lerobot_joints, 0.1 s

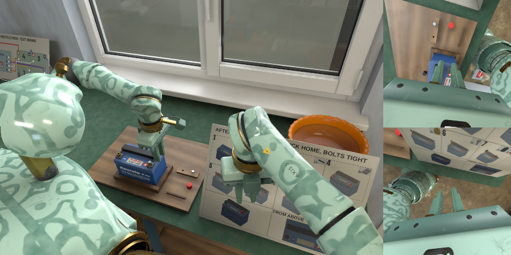R joints 129 64 -91 129 -112 123 -16, 402 -263 228, 0 -1 -100, 63 -77 1, 21. L joints 119 24 -96 115 -110 101 -18, 434 56 156, 0 -1 -100, -97 -24 0, 18. Torso joints 199. Base. Camera 56 -415 772, 57 49 -66, 60 -80 -8
{"right_j1.pos": 129.1, "right_j2.pos": 64.0, "right_j3.pos": -91.5, "right_j4.pos": 128.7, "right_j5.pos": -112.0, "right_j6.pos": 123.2, "right_j7.pos": -15.9, "right_grip.pos": 19, "left_j1.pos": 119.3, "left_j2.pos": 24.4, "left_j3.pos": -96.1, "left_j4.pos": 114.9, "left_j5.pos": -109.8, "left_j6.pos": 101.3, "left_j7.pos": -18.2, "left_grip.pos": 17, "t1.pos": 198.7, "forward.pos": 0.0, "left.pos": 0.0, "turn_left.pos": 0.0}

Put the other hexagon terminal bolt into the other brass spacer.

{"right_j1.pos": 129.1, "right_j2.pos": 64.0, "right_j3.pos": -91.5, "right_j4.pos": 128.7, "right_j5.pos": -112.0, "right_j6.pos": 123.1, "right_j7.pos": -15.9, "right_grip.pos": 19, "left_j1.pos": 117.0, "left_j2.pos": 22.9, "left_j3.pos": -95.1, "left_j4.pos": 112.2, "left_j5.pos": -112.3, "left_j6.pos": 102.8, "left_j7.pos": 1.9, "left_grip.pos": 17, "t1.pos": 198.7, "forward.pos": 0.1, "left.pos": -0.1, "turn_left.pos": 0.0}
